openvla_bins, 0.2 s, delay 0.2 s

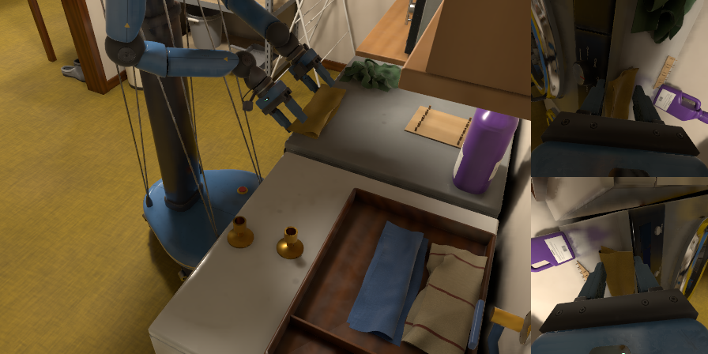R 88 -158 1285, 68 71 17, -57 37 73, 50. L 191 -291 1434, 68 71 17, 57 -37 -73, 50. Base. Camera 1610, 0 -74 -67

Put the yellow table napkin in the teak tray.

126 128 129 128 128 128 110 126 128 129 128 128 128 99 128 128 128
